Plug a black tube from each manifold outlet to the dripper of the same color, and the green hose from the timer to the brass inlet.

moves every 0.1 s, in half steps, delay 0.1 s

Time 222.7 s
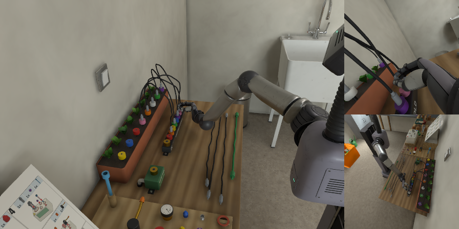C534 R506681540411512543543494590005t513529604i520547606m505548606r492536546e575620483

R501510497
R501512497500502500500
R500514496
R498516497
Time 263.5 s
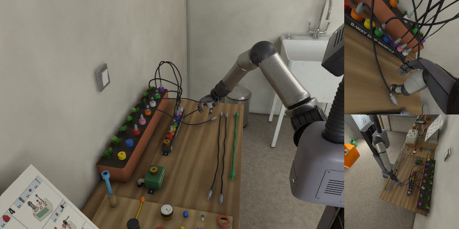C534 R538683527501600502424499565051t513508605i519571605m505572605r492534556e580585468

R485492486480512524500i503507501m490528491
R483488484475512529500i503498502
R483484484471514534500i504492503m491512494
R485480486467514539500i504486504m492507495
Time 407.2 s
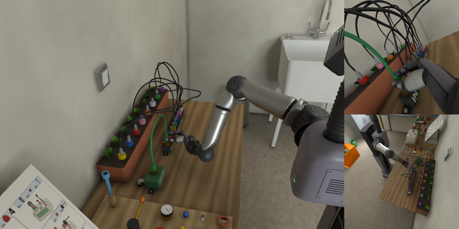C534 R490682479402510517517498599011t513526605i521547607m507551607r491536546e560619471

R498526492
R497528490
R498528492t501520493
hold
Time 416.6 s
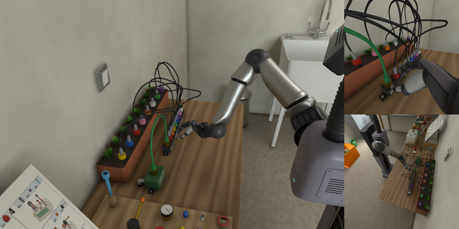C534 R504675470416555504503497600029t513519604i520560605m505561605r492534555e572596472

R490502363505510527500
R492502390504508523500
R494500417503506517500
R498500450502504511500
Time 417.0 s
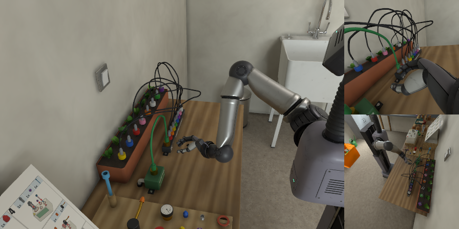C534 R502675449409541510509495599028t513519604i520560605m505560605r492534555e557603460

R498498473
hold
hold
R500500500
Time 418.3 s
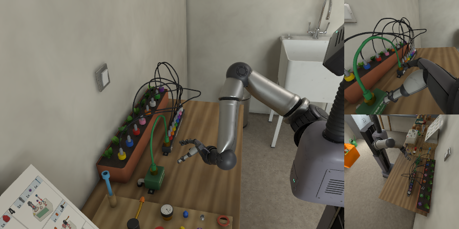C534 R504665436415549517517495598080t513490603i520588605m505589606r492534555e557597455

R506476475499504491500e505470474
R503486486
R503494493501502497500
hold
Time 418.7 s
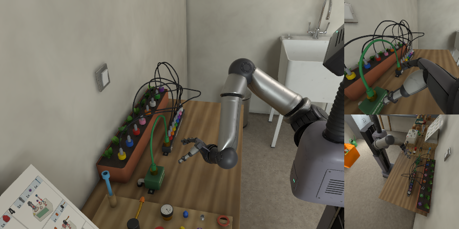C534 R505662433417553518519495598080t513489603i520589604m505589606r492534555e558593451

hold
hold
hold
hold
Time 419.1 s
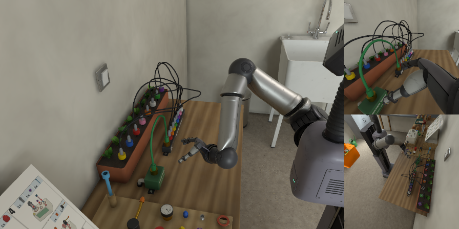C534 R505662433417553519519495598080t513489603i520589604m505589606r492534555e558593451

hold
hold
hold
hold
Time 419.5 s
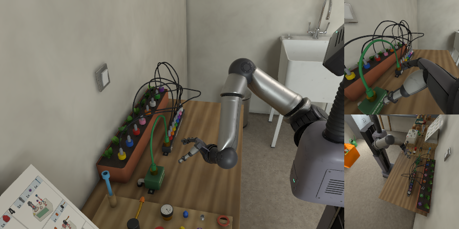C534 R505662433417553519519495598080t513489603i520589604m505589606r492534555e558593451

hold
hold
hold
hold
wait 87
done
